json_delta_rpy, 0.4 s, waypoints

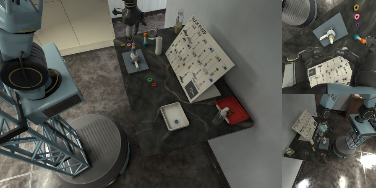R 570 135 958, 0 0 -100, 77 64 0, 31, tips 0 -28 158, 30 124 157, 0 26 160, -30 122 159. Camera 202 -561 1551, 27 48 -83, 84 -54 -4

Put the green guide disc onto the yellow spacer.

{"arm": {"position": {"x": -4.3, "y": -117.2, "z": -93.0}, "rotation": {"roll": -0.1, "pitch": 0.2, "yaw": -27.3}, "grip": 0.22, "thumb": {"thumb_x": 0.0, "thumb_y": -1.3, "thumb_z": 0.0}, "index": {"index_x": 0.0, "index_y": 0.0, "index_z": 0.2}, "middle": {"middle_x": 0.0, "middle_y": 0.8, "middle_z": -0.1}, "ring": {"ring_x": 0.0, "ring_y": 3.0, "ring_z": -2.9}}}
